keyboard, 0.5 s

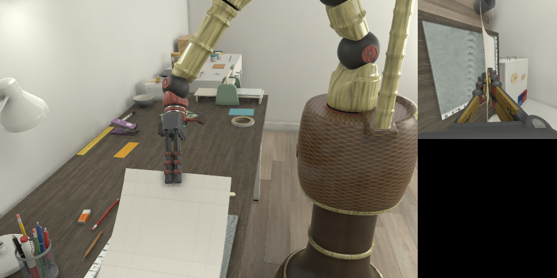R -110 508 859, -1 73 -69, -15 -68 -72, 1. Camera 693, -1 42 91, 100 3 0

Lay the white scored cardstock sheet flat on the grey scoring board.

> d9 f86 w44 k14 j3 x1
